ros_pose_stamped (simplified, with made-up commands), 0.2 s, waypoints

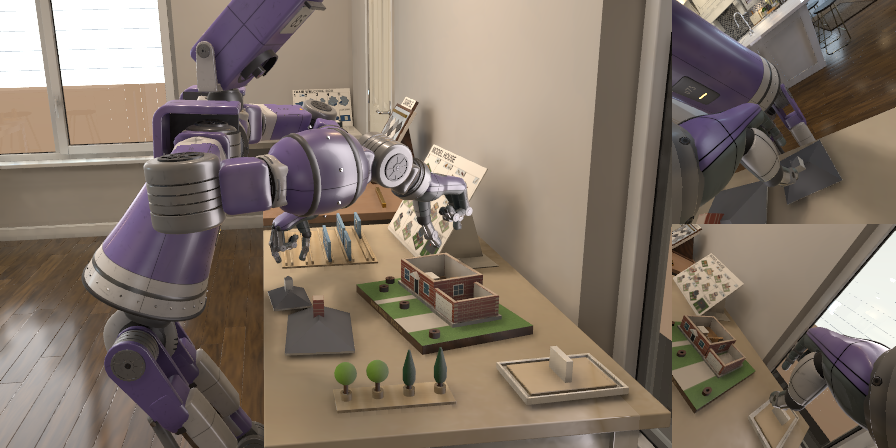R 442 -293 272, 29 20 -94, 77 54 35, 24, tips 15 20 124, 15 74 125, 6 43 74, -10 40 66. L 190 130 104, -2 1 -100, 98 18 -1, 25, tips 15 -19 124, 15 -74 125, 6 -43 74, -10 -40 66. Base. Camera 150 -1354 592, 10 96 -27, 99 -11 -2
right_pose: {position: {x: 0.4416, y: -0.2934, z: 0.2718}, orientation: {x: 0.455, y: 0.873, z: 0.157, w: 0.083}}
right_gripper: {position: 0.0238}
right_thumb: {thumb_x: 0.0152, thumb_y: 0.0198, thumb_z: 0.1242}
right_index: {index_x: 0.0153, index_y: 0.0739, index_z: 0.1252}
right_middle: {middle_x: 0.0063, middle_y: 0.0434, middle_z: 0.0741}
right_ring: {ring_x: -0.0100, ring_y: 0.0404, ring_z: 0.0660}
left_pose: {position: {x: 0.1896, y: 0.1300, z: 0.1040}, orientation: {x: -0.642, y: -0.767, z: 0.002, w: 0.008}}
left_gripper: {position: 0.0249}
left_thumb: {thumb_x: 0.0149, thumb_y: -0.0190, thumb_z: 0.1244}
left_index: {index_x: 0.0150, index_y: -0.0744, index_z: 0.1254}
left_middle: {middle_x: 0.0062, middle_y: -0.0434, middle_z: 0.0742}
left_ring: {ring_x: -0.0099, ring_y: -0.0403, ring_z: 0.0659}
base: {forward: 0.0000, left: 0.0000, turn_left: 0.000}

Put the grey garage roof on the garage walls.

right_pose: {position: {x: 0.4330, y: -0.3485, z: 0.2932}, orientation: {x: 0.508, y: 0.839, z: 0.167, w: 0.102}}
right_thumb: {thumb_x: 0.0152, thumb_y: 0.0199, thumb_z: 0.1242}
right_index: {index_x: 0.0153, index_y: 0.0741, index_z: 0.1252}
right_middle: {middle_x: 0.0062, middle_y: 0.0433, middle_z: 0.0734}
right_ring: {ring_x: -0.0099, ring_y: 0.0402, ring_z: 0.0653}
left_pose: {position: {x: 0.1845, y: 0.1236, z: 0.0889}, orientation: {x: -0.665, y: -0.747, z: 0.000, w: 0.000}}
left_gripper: {position: 0.0248}
left_thumb: {thumb_x: 0.0150, thumb_y: -0.0189, thumb_z: 0.1244}
left_index: {index_x: 0.0146, index_y: -0.0741, index_z: 0.1254}
left_middle: {middle_x: 0.0061, middle_y: -0.0434, middle_z: 0.0746}
base: {forward: 0.0000, left: 0.0001, turn_left: 0.000}
